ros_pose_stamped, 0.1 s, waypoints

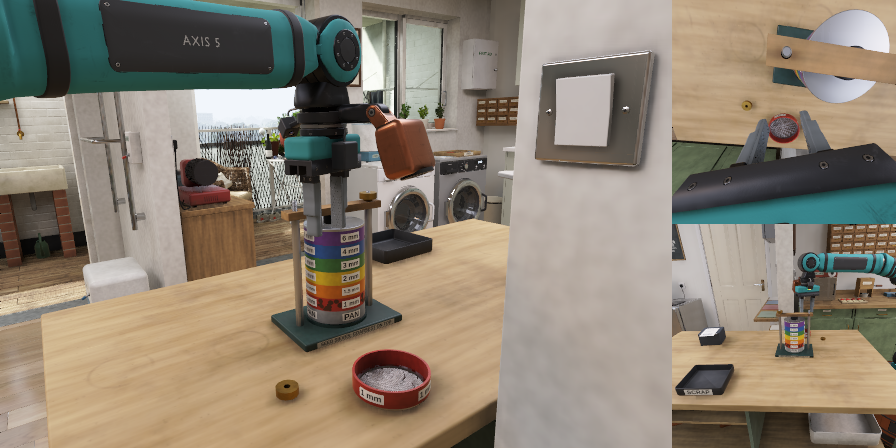R 796 -70 200, 0 0 -100, 100 -1 0, 44. Base. Camera 324 -435 342, 78 58 -23, 59 -81 -2
pose: {position: {x: 0.7962, y: -0.0696, z: 0.2000}, orientation: {x: 0.712, y: 0.703, z: 0.000, w: 0.002}}
gripper: {position: 0.0438}
base: {forward: 0.0000, left: 0.0000, turn_left: 0.000}

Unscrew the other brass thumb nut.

pose: {position: {x: 0.8814, y: -0.0537, z: 0.2528}, orientation: {x: 0.856, y: 0.518, z: 0.000, w: -0.003}}
